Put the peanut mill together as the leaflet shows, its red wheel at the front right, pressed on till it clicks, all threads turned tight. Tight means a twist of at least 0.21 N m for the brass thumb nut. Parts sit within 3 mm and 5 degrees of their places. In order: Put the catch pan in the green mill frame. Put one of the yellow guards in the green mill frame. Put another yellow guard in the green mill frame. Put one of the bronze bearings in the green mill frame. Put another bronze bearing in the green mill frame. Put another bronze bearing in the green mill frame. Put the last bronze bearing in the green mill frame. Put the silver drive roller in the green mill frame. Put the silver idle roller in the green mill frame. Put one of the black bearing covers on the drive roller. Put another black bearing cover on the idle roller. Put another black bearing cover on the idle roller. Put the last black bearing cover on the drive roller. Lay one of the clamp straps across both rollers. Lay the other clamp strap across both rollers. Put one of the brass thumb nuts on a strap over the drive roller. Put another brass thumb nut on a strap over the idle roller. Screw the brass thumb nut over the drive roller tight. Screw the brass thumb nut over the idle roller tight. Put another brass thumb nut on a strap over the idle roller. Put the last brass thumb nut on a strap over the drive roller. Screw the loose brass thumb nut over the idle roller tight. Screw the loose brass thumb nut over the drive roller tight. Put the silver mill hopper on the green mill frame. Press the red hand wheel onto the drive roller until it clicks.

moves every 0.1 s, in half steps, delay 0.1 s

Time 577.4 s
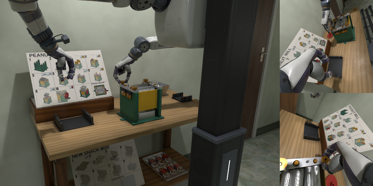C516 R479573552502600502401501515021t513529624i523565625m506564625r489543556l478542551e580518576 L422556493500600500462500408033t515477625i524429625m506429625r490460566l479461559e429474400

R499500498500526500500t501504499i500499500m500498499
R499498498t500499500i500501500m500501500
Rt500497500i500503500m500503500
R500496500502500499500t500496500i500504500m500503500
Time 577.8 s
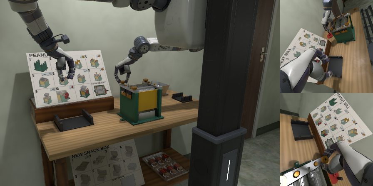C516 R479573552502600502405501531024t513527624i523566625m506566625r489543556l478542551e580520574 L422556493500600500462500408033t515477625i524429625m506429625r490460566l479461559e429474400

R500482500
R503466507500496500500t500495500i500503500m500505500r500500501l500500501
R517460534500482500500t501496500i500503500m500505500r500498503l501498503
R536464565500464500500t502497500r500499503l501497504
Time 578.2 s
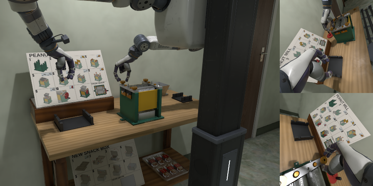C516 R480568553502600502404501529033t513523624i524570625m506570625r489543557l478542552e581517577 L422556493500600500462500408033t515477625i524429625m506429625r490460566l479461559e429474400

R567468584500450500500i500502500r500498506l500499504
R593476585497442499500r500499504l500500502
R614484578497440499500r500500502l500500502
R624488565498442501500r500500502l501500502
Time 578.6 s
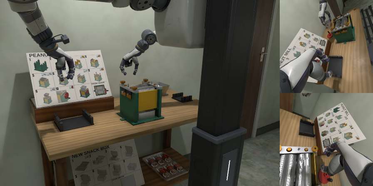C516 R491563566502600503400502500037t514521624i524572625m506573625r490541562l478540556e595507583 L422556493500600500462500408033t515477625i524429625m506429625r490460566l479461559e429474400

R628492554498444501500
R630496549497444499500r500500502l501500502
R631500548497446499500r500500502
R634506545497446499500
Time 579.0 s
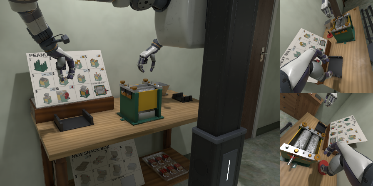C516 R519561579500600503409501458037t515521624i524573625m506573625r490541564l479540558e622498582 L422556493500600500462500408033t515477625i524429625m506429625r490460566l479461559e429474400

R635514538497448499500l500499501
R637524532497448499500e562488476
R633538523499450498500e554488478
R631550518499452498500
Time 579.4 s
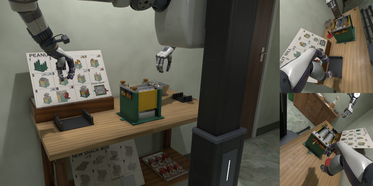C516 R543563585499600502427500432037t515521624i524573625m506573625r490541566l478539559e633496578 L422556493500600500462500408033t515477625i524429625m506429625r490460566l479461559e429474400

R627564509498456496500
R622572502498458496500
R617580496499462498500
R613582493499462498500
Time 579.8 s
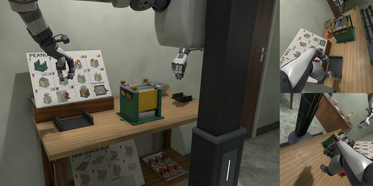C516 R568575587499600501451501413037t515521624i524573625m506573625r490541566l478539559e641496574 L422556493500600500462500408033t515477625i524429625m506429625r490460566l479461559e429474400

R613584493499464498500
R612584491499464498500
R610582492499466498500e508510490
R609580493501466497500
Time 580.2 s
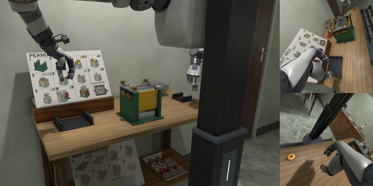C516 R593594585499600500477500403037t515521624i524573625m506573625r490541566l478539559e646499569 L422556493500600500462500408033t515477625i524429625m506429625r490460566l479461559e429474400

R599574495502468499500
R584566493500472500500
R564550495500478500500
R542532496500486500500
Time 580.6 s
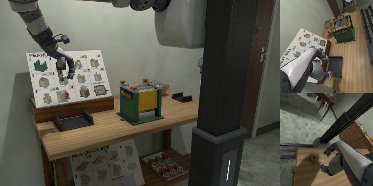C516 R611607584500600500496500400037t515521624i524573625m506573625r490541566l478539559e646502568 L422556493500600500462500408033t515477625i524429625m506429625r490460566l479461559e429474400

R522516499501492497500
R509506500
R500500500
R500500500500500500500
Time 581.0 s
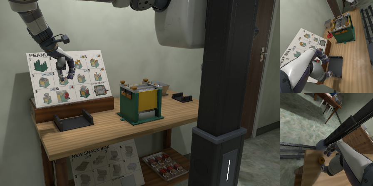C516 R616611584501600500503500400037t515521624i524573625m506573625r490541566l478539559e646503568 L422556493500600500462500408033t515477625i524429625m506429625r490460566l479461559e429474400

hold
R500500500
R499508498
R498522496
R498534496
R499538498
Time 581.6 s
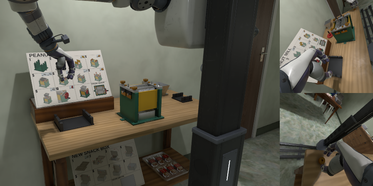C516 R616613583500600500503500400037t515521624i524573625m506573625r490541566l478539559e645505568 L422556493500600500462500408033t515477625i524429625m506429625r490460566l479461559e429474400

R500530500
R499516498
hold
hold
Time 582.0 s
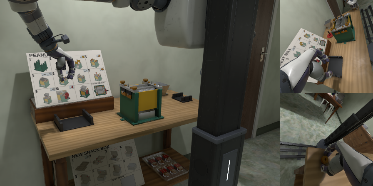C516 R616619583500600500503500400037t515521624i524573625m506573625r490541566l478539559e642509568 L422556493500600500462500408033t515477625i524429625m506429625r490460566l479461559e429474400

Rt500504500i500497500m500495500
hold
Rm500495500
Rt500503501i500497501m500495500
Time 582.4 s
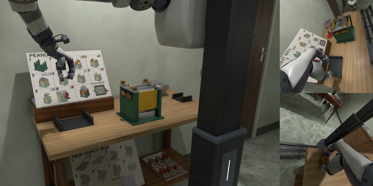C516 R616619583500600500503500400030t515524624i524570625m506569625r490541566l478539559e642509568 L422556493500600500462500408033t515477625i524429625m506429625r490460566l479461559e429474400

Rm500495500
Rt500503500i500496500m500495500
Rt500505500i500494500m500495500
Rt500501500i500494500m500501500
